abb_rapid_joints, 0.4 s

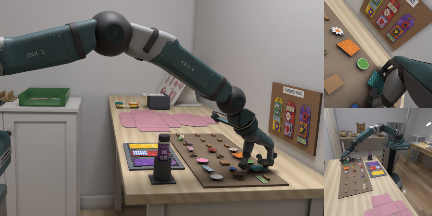R joints 78 65 57 22 0, 227 -740 2, 0 0 -100, 21 -98 0, 28, tips 17 17 107, 16 76 108, 6 44 74. Torso joints 595. Base. Camera -697 -289 343, 97 -18 -17, -17 -98 4
MoveAbsJ [78.4,64.8,56.5,21.6,-0.3], vmax, fine, tool0;
g_MoveTo 27.9;
Set_thumb [16.7,17.0,106.8];
Set_index [16.4,76.4,107.9];
Set_middle [6.4,43.5,74.1];
Set_torso [595.1];
Set_base [0.0,0.0,0.0];

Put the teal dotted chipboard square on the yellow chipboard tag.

g_MoveTo 22.2;
Set_thumb [16.4,21.1,105.5];
Set_index [16.4,72.7,106.6];
Set_middle [6.4,43.5,71.1];
Set_base [-0.1,0.0,0.0];
